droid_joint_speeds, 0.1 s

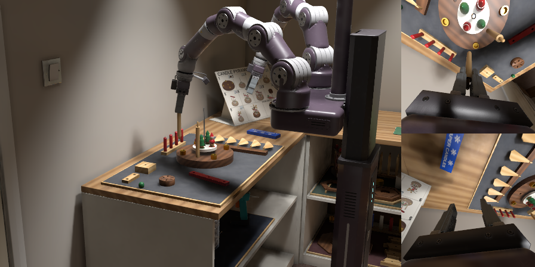R joints 43 20 43 75 31 39 -93, 436 -446 233, 31 15 -94, -44 90 0, 56. L joints -22 46 15 68 -11 45 57, 562 17 226, 16 8 -98, -46 89 0, 15. Torso joints 769. Base. Camera -409 1840 728, 42 -87 -28, -90 -43 0

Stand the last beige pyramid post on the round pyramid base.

[0.00, -0.01, 0.00, 0.01, 0.00, 0.00, 0.00, 0.41, -0.50, 0.07, -0.03, -0.11, -0.01, 0.16, 0.60, 1.00, 0.000, 0.000, 0.000, 0.00]
